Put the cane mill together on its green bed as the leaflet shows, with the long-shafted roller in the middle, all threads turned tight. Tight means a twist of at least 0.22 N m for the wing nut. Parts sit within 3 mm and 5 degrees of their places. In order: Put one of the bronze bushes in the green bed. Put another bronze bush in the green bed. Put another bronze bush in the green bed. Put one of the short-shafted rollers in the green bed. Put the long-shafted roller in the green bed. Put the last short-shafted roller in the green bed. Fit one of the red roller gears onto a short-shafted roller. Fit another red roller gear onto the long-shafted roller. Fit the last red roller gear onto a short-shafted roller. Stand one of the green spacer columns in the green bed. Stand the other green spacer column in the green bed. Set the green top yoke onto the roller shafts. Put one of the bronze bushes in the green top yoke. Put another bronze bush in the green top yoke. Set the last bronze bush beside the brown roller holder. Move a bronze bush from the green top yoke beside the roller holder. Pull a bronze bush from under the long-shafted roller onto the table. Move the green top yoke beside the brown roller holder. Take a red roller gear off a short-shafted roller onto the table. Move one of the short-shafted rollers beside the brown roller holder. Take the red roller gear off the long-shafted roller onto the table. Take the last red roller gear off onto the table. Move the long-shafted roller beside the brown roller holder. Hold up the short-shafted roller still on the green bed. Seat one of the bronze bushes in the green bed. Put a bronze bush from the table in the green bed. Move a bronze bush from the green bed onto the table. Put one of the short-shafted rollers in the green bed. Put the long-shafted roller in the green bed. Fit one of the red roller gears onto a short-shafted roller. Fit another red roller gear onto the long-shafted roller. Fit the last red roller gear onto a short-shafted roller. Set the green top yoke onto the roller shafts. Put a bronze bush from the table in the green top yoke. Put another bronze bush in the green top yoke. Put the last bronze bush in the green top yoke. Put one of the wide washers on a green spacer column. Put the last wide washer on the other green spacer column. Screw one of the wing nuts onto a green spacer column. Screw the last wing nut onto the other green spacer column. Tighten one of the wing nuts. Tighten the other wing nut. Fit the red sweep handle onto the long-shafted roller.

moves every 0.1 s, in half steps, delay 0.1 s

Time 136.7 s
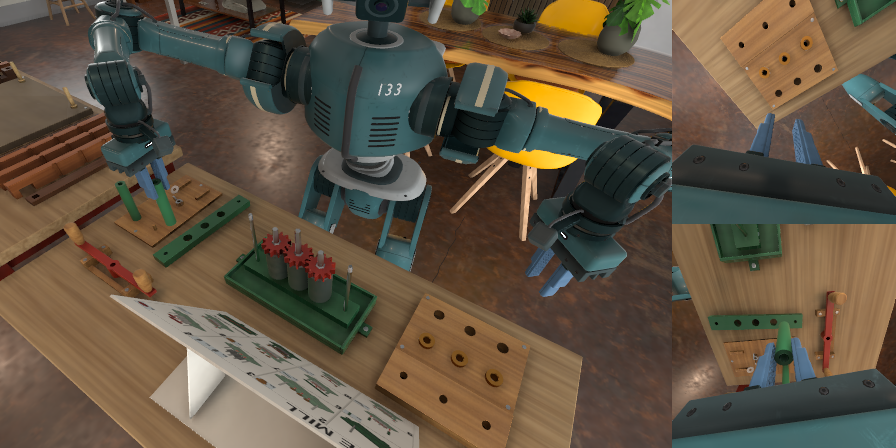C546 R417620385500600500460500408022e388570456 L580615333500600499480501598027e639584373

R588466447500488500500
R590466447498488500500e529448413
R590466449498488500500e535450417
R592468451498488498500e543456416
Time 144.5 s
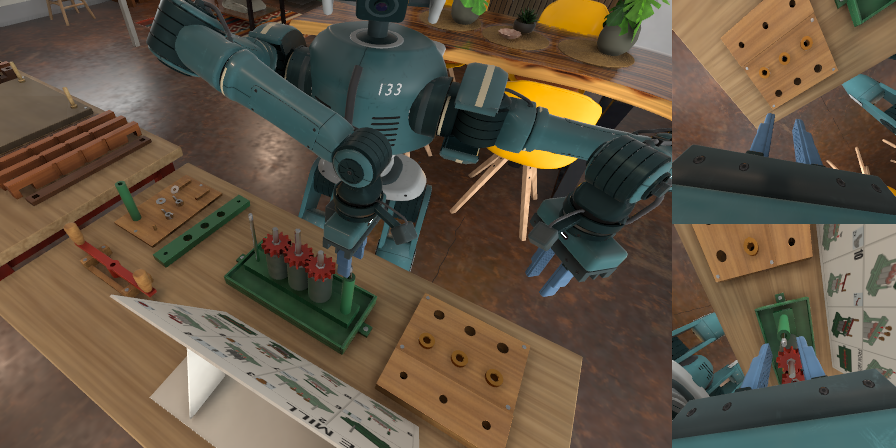C546 R508622347500600500448500415036e446548386 L580615332499600499480501598027e639584373

R475478515
R467482517
R457486522
R449488526
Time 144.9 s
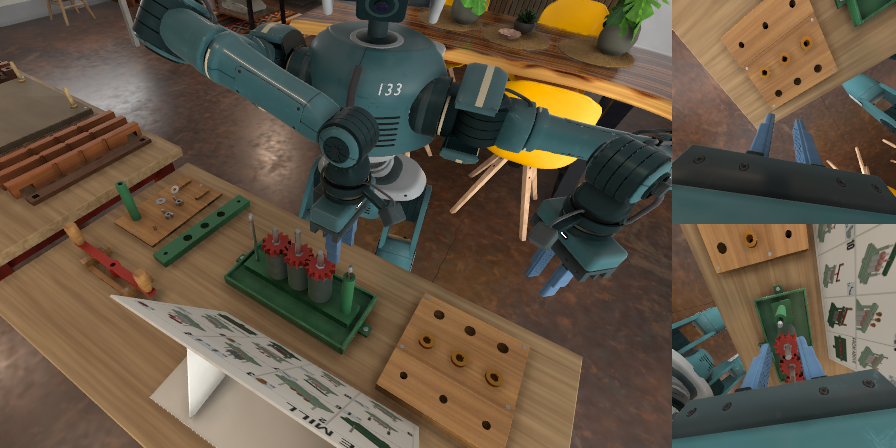C546 R502617350500600500448500414036e440545389 L580615332499600499480501598027e639584373

R441490530e447486536
R435494534e443488542
R427498539e436494548
R417502541e430500555
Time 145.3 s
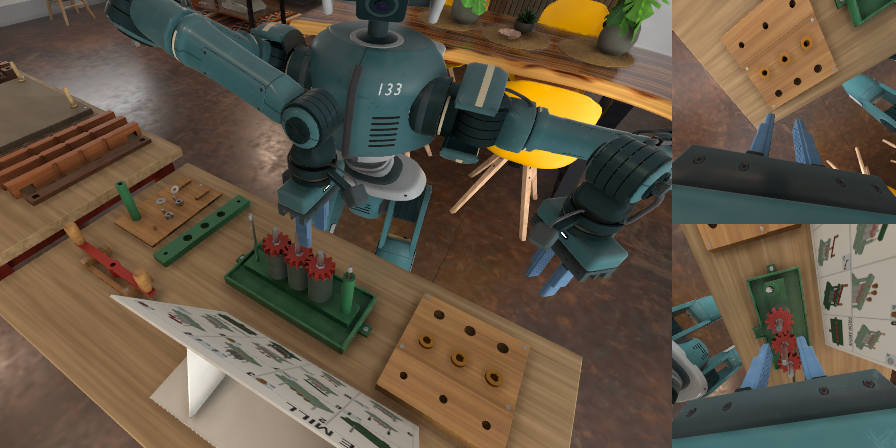C546 R490615356501600499448500414036e429543397 L580615332499600499480501598027e639584373

R412504545e426506561
R408506547e426512569
R406508547e429518575
R408510547e433522578
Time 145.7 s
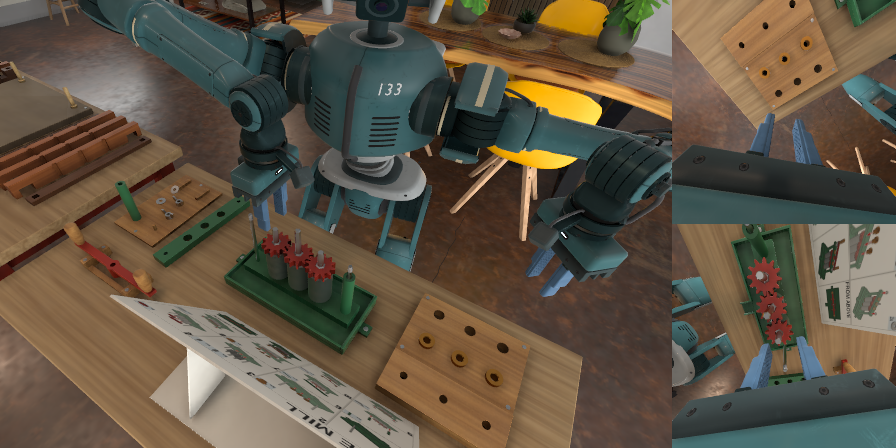C546 R471616366501600499448500414036e413544411 L580615332499600499480501598027e639584373

R408512547e437528582
R408512547e443534586
R408512547e449540590
R408514547e455546592
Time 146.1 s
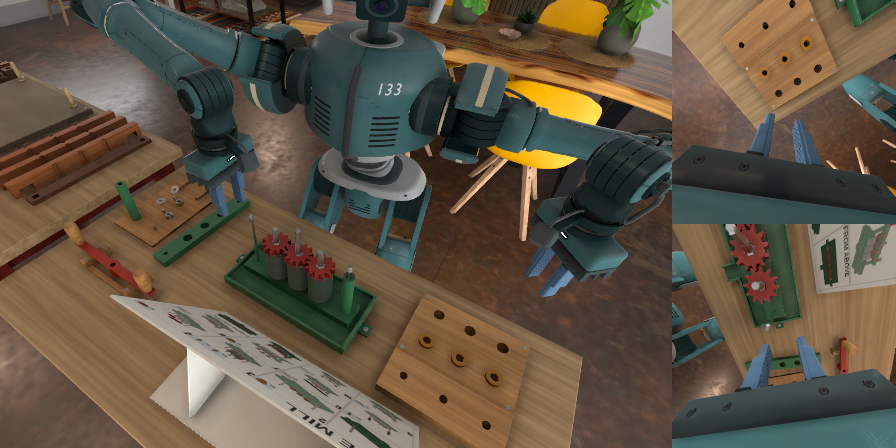C546 R451618376501600499448500414036e398550429 L580615332499600499480501598027e639584373

R408514547e463552591
R408516547e471556593
R408516547e479560591
R408516547e485572589
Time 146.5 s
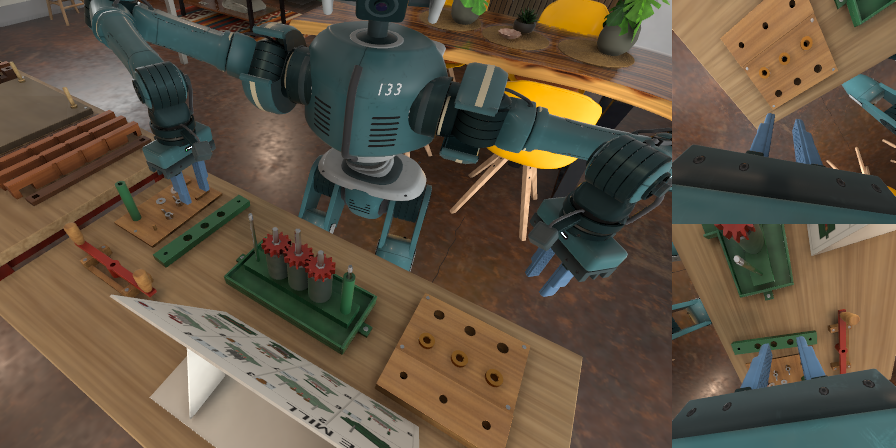C546 R430621386501600499448500414036e390562450 L580615332499600499480501598027e639584373

R406518547e493578582
R406518545
R406516545
R406518545
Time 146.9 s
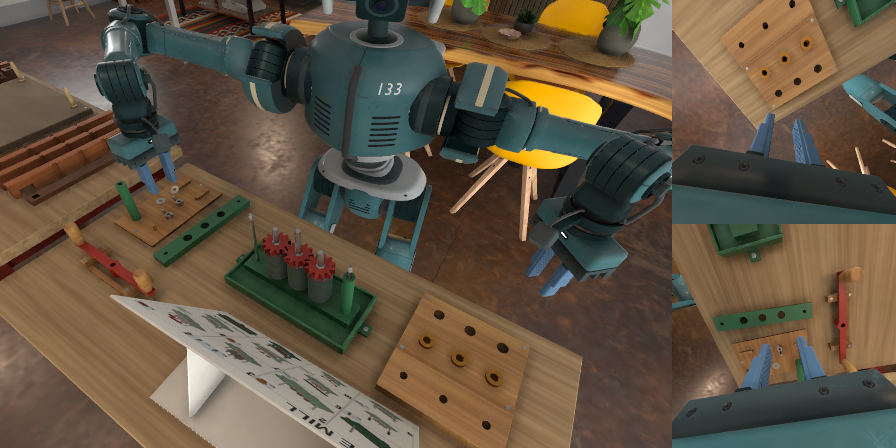C546 R410625396501600499448500415036e388577468 L580615332499600499480501598027e639584374

R406518545
R410518545
R415520541
R431518532
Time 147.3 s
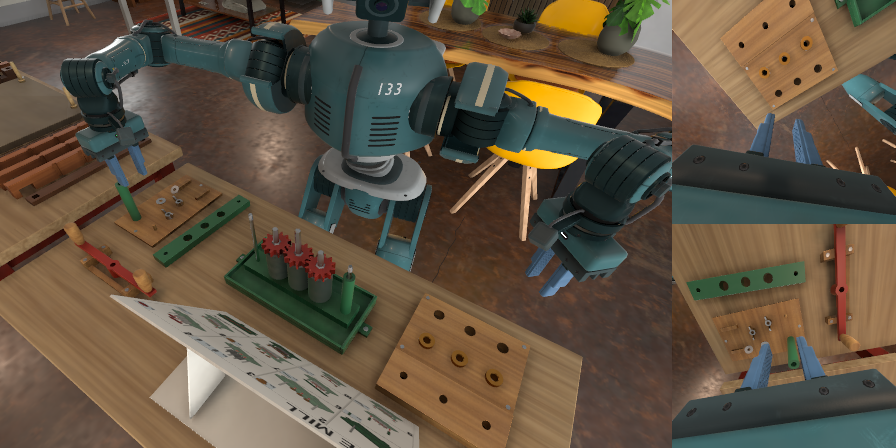C546 R391629407501600499448500415036e392588481 L580615332499600499480501598027e639584374

R451514524
R469510515
R484508507
R494506502
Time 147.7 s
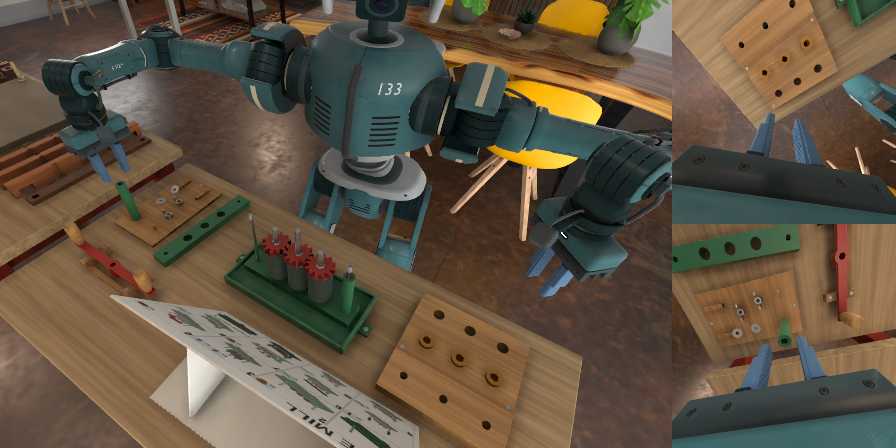C546 R379633412501600499448500415036e394591485 L580615333499600499480501598027e639584374

hold
hold
hold
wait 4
R500510500
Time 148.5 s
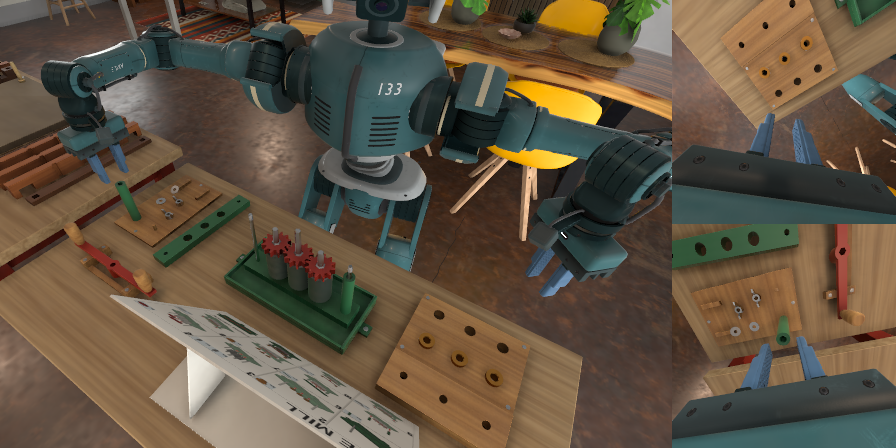C546 R379633412500600500448500415036e394592485 L580615332499600499480501598027e639584374

R500522502
R500538502
R502546502
R502540502502502502500
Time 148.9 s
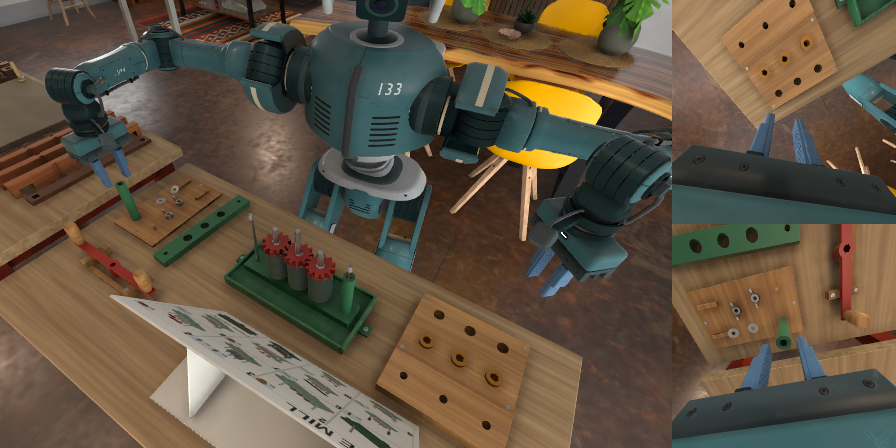C546 R379638413500600500448500415036e394592486 L580615332499600499480501598027e639584374

R500528500
R500518498500500500500
R500510500
R500504500
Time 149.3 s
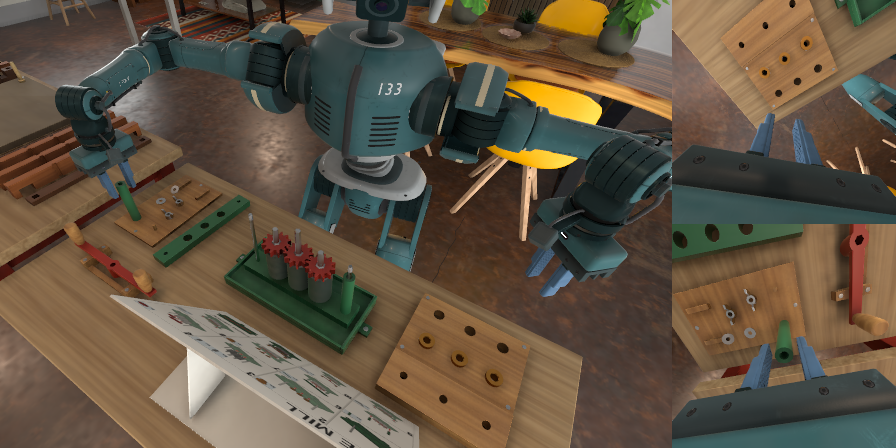C546 R379645413500600500447500415036e394592486 L580615332499600499480501598027e639584374

hold
hold
R500500500500500500464
hold
hold
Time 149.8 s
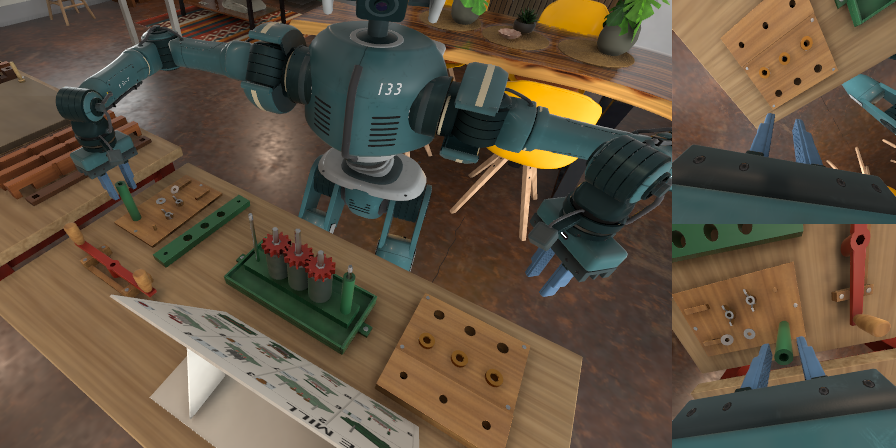C546 R379645413500600500447500415034e394592486 L580615332499600499480501598027e639584374

hold
hold
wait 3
R500488500
R500474500e500506498
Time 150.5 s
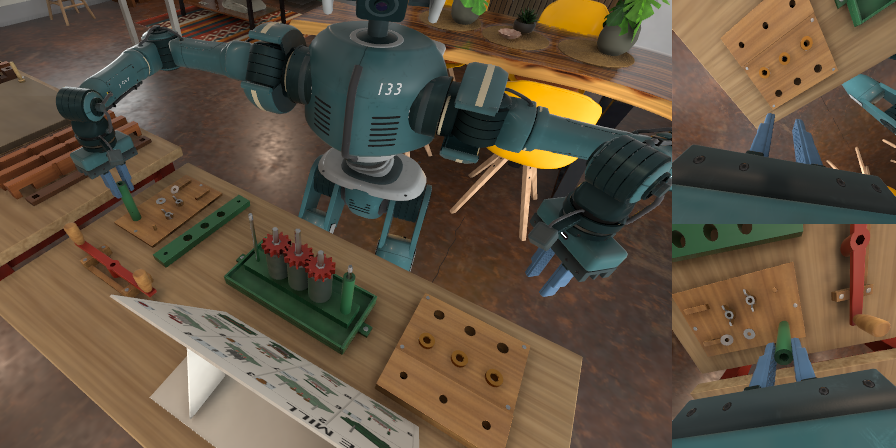C546 R379645412500600500447500415022e394592486 L580615332499600499480501598027e639584374

R502464500
R506460498
R516460493500504500500
R528462487500508500500
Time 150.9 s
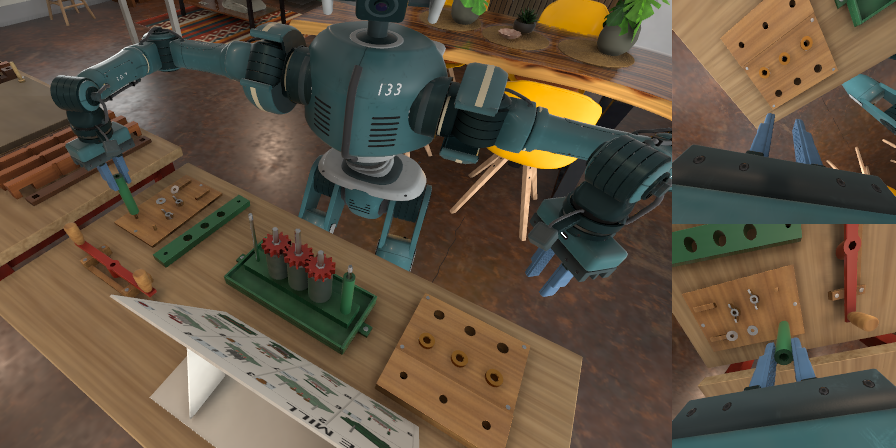C546 R379639413500600500447500415022e394592486 L580615332500600499480501598027e639584373

R547460478500510500500
R565454472500512500500
R577448467500516500500
R585446465500518500500
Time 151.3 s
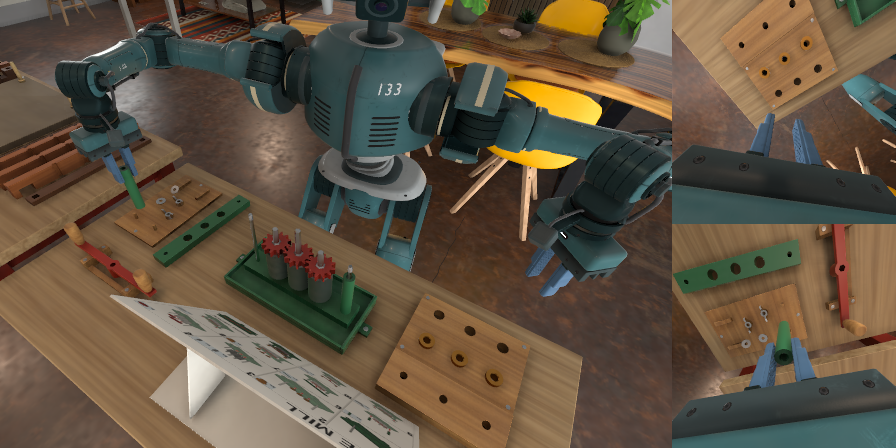C546 R389630408500600500441500419022e392589482 L580615332500600499480501598027e639584373

R587448463498516500500
R587450463498516498500
R589450463500516498500e490438440
R589452463500516500500
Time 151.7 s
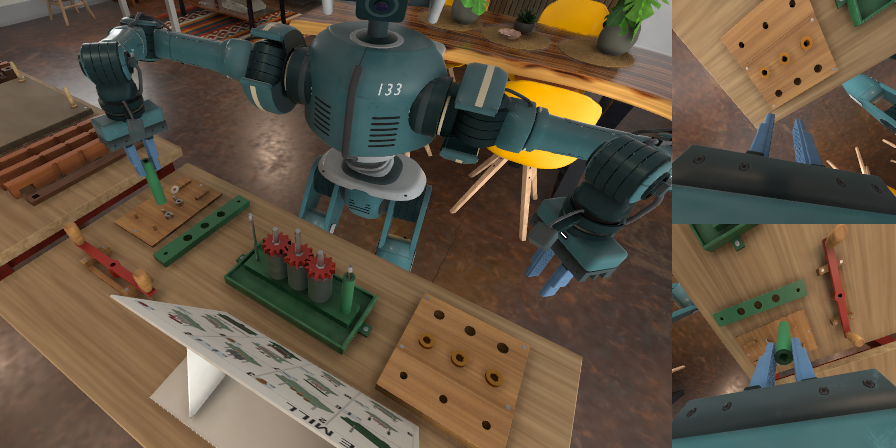C546 R407619401499600500432499427022e389580472 L580615332500600499480501598027e639584373

R589452463500518500500
R589454461500518498500
R591456459500516498500
R591458459498516498500e525428423
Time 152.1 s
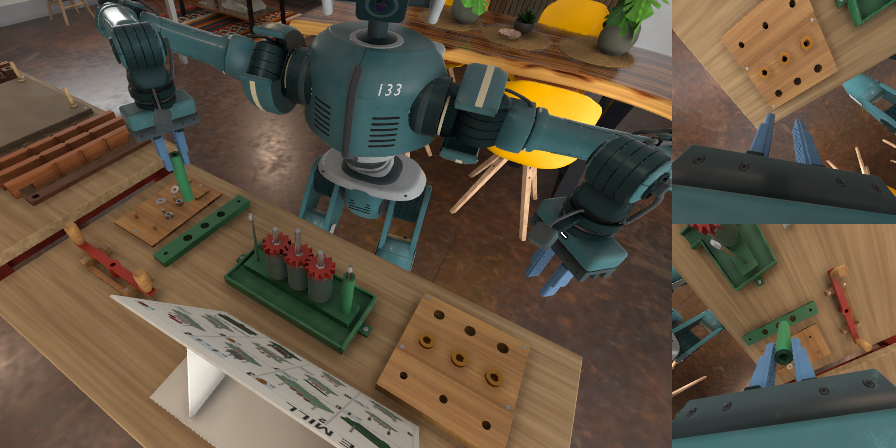C546 R427609393499600500423500436022e389565456 L580615332500600499480501598027e639584373

R589462461498518500500e531430427
R585468463498518500500e537438429
R577476467500516498500e538448437
R567482470500514498500
